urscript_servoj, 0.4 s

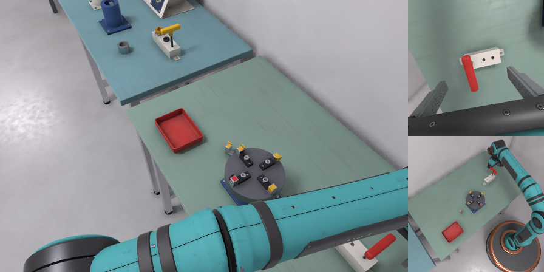R joints 20 2 92 1 86 -16, 642 -204 164, 0 1 -100, 6 100 1, 110. Camera 209 -169 779, 35 51 -78, 82 -57 0
servoj([0.3407, 0.0302, 1.6096, 0.0101, 1.4999, -0.2764])
rq_move(0)

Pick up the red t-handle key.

servoj([0.3616, 0.0437, 1.6023, 0.0013, 1.4905, -0.2968])
